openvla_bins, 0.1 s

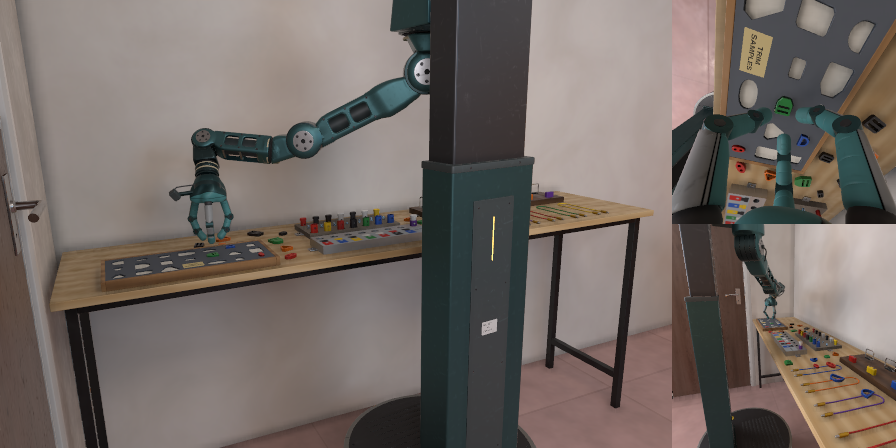R -323 30 1399, 2 97 23, -19 -22 96, 33, tips 0 -25 152, 22 13 152, -21 12 152. Base. Camera 426, -3 -97 -24

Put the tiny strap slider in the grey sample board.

131 127 133 128 131 130 58 128 128 128 128 128 128 128 128 128 128 128 128
